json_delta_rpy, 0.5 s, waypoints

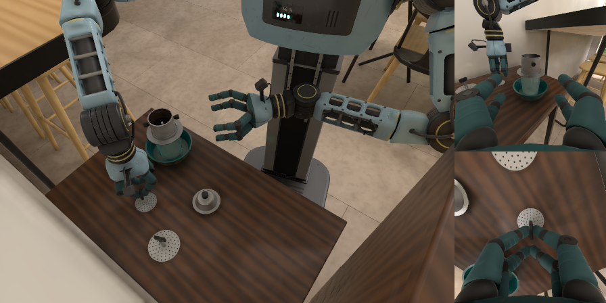R 501 -272 48, 0 0 -100, 62 -78 0, 0, tips 18 -6 131, 19 9 131, -19 4 130, -19 -5 130. L 292 -153 118, 48 -87 -7, -88 -48 0, 85, tips 19 51 131, 19 -51 131, -19 -51 131, -19 51 131. Base. Camera 748 77 654, -54 -25 -80, -36 93 -5

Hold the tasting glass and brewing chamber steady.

{"right": {"position": {"x": 0.0, "y": 0.1, "z": 54.8}, "rotation": {"roll": 0.1, "pitch": 0.0, "yaw": 1.0}, "thumb": {"thumb_x": 0.1, "thumb_y": 26.9, "thumb_z": -18.2}, "index": {"index_x": 0.0, "index_y": -39.3, "index_z": -30.8}, "middle": {"middle_x": 0.0, "middle_y": -34.9, "middle_z": -29.0}, "ring": {"ring_x": 0.0, "ring_y": 35.2, "ring_z": -29.3}}, "left": {"position": {"x": 0.2, "y": -0.6, "z": -0.3}, "grip": 0.77, "thumb": {"thumb_x": 0.0, "thumb_y": 0.2, "thumb_z": 0.0}, "index": {"index_x": 0.0, "index_y": -0.3, "index_z": 0.0}, "middle": {"middle_x": 0.0, "middle_y": -0.3, "middle_z": 0.0}, "ring": {"ring_x": 0.0, "ring_y": 0.3, "ring_z": 0.0}}, "base": {"forward": 0.0, "left": 0.1, "turn_left": 0.0}}
